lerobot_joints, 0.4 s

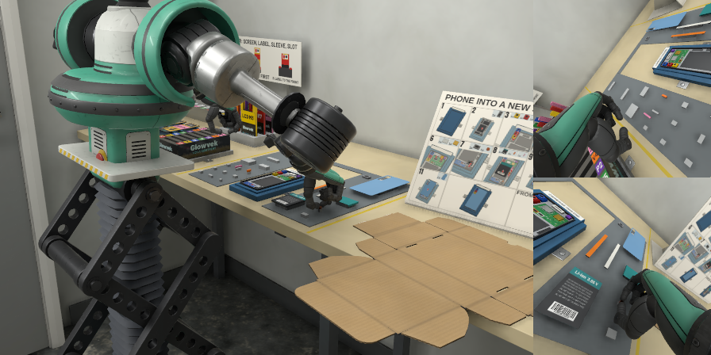R joints 24 69 -60 131 13 -63 74, 369 -210 9, 0 0 -100, 100 -3 0, 0, tips 18 36 106, 19 56 108, 6 43 68, -10 40 61, -21 40 55. L joints 71 85 -89 129 54 -42 33, 412 248 98, 1 1 -100, -91 41 -1, 6, tips 18 -32 106, 18 -62 108, 6 -43 74, -10 -40 66, -21 -39 60. Torso joints 305. Base. Camera -534 -1125 522, 59 74 -32, 78 -63 -1
{"right_j1.pos": 24.5, "right_j2.pos": 69.4, "right_j3.pos": -59.8, "right_j4.pos": 131.3, "right_j5.pos": 13.5, "right_j6.pos": -63.0, "right_j7.pos": 74.4, "right_grip.pos": 0, "right_thumb_x.pos": 17.9, "right_thumb_y.pos": 36.4, "right_thumb_z.pos": 105.8, "right_index_x.pos": 18.9, "right_index_y.pos": 55.7, "right_index_z.pos": 107.9, "right_middle_x.pos": 6.2, "right_middle_y.pos": 43.3, "right_middle_z.pos": 68.3, "right_ring_x.pos": -9.7, "right_ring_y.pos": 40.4, "right_ring_z.pos": 60.9, "right_little_x.pos": -21.5, "right_little_y.pos": 39.8, "right_little_z.pos": 55.1, "left_j1.pos": 71.5, "left_j2.pos": 84.6, "left_j3.pos": -89.1, "left_j4.pos": 128.5, "left_j5.pos": 54.3, "left_j6.pos": -41.5, "left_j7.pos": 32.6, "left_grip.pos": 6, "left_thumb_x.pos": 17.8, "left_thumb_y.pos": -32.0, "left_thumb_z.pos": 106.4, "left_index_x.pos": 18.2, "left_index_y.pos": -62.1, "left_index_z.pos": 107.9, "left_middle_x.pos": 6.2, "left_middle_y.pos": -43.4, "left_middle_z.pos": 74.0, "left_ring_x.pos": -9.6, "left_ring_y.pos": -40.5, "left_ring_z.pos": 66.3, "left_little_x.pos": -21.2, "left_little_y.pos": -39.1, "left_little_z.pos": 59.5, "t1.pos": 305.4, "forward.pos": 0.0, "left.pos": 0.0, "turn_left.pos": 0.0}

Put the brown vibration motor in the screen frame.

{"right_j1.pos": 28.7, "right_j2.pos": 63.8, "right_j3.pos": -62.0, "right_j4.pos": 134.3, "right_j5.pos": 14.4, "right_j6.pos": -72.2, "right_j7.pos": 74.1, "right_grip.pos": 0, "right_thumb_x.pos": 17.9, "right_thumb_y.pos": 38.4, "right_thumb_z.pos": 104.8, "right_index_x.pos": 19.1, "right_index_y.pos": 53.8, "right_index_z.pos": 107.5, "right_middle_x.pos": 6.2, "right_middle_y.pos": 43.3, "right_middle_z.pos": 68.8, "right_ring_x.pos": -9.8, "right_ring_y.pos": 41.2, "right_ring_z.pos": 60.3, "right_little_x.pos": -21.2, "right_little_y.pos": 40.5, "right_little_z.pos": 54.5, "left_j1.pos": 71.4, "left_j2.pos": 84.5, "left_j3.pos": -89.2, "left_j4.pos": 128.4, "left_j5.pos": 54.3, "left_j6.pos": -41.4, "left_j7.pos": 32.5, "left_grip.pos": 6, "left_thumb_x.pos": 17.9, "left_thumb_y.pos": -31.8, "left_thumb_z.pos": 106.5, "left_index_x.pos": 18.1, "left_index_y.pos": -61.5, "left_index_z.pos": 108.4, "left_middle_x.pos": 5.9, "left_middle_y.pos": -43.5, "left_middle_z.pos": 74.5, "left_ring_x.pos": -9.6, "left_ring_y.pos": -40.5, "left_ring_z.pos": 66.4, "left_little_x.pos": -21.3, "left_little_y.pos": -38.8, "left_little_z.pos": 60.0, "t1.pos": 305.9, "forward.pos": 0.1, "left.pos": 0.0, "turn_left.pos": 0.0}
